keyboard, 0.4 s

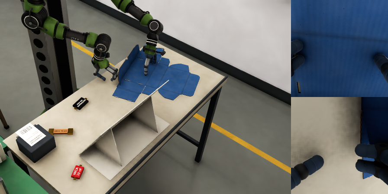R -134 1191 1362, 39 91 -14, 86 -41 -31, 40, tips 0 -29 129, 12 28 130, -12 28 130. L 87 1194 1495, 2 100 0, -34 1 -94, 101, tips 0 60 145, 12 -59 146, -12 -58 146. Base. Camera 2012, 4 69 72, 100 -5 0

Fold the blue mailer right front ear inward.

R> d23 r2 s2 L> x2
